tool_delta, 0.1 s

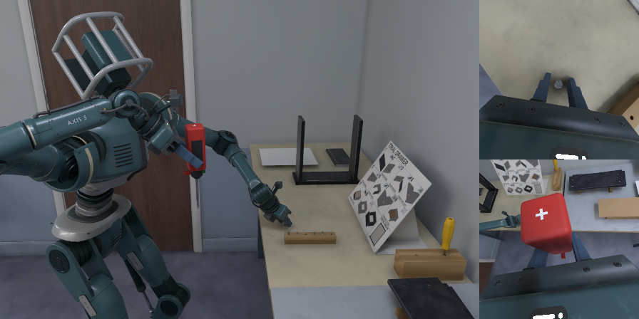R -110 370 952, 69 70 19, 27 0 -96, 42. L 166 813 1425, 46 78 43, 68 1 -73, 32. Base. Camera 829, 0 36 93, 100 1 0

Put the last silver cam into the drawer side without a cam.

R501500500500500500490 L498500502500500500501 B500500500
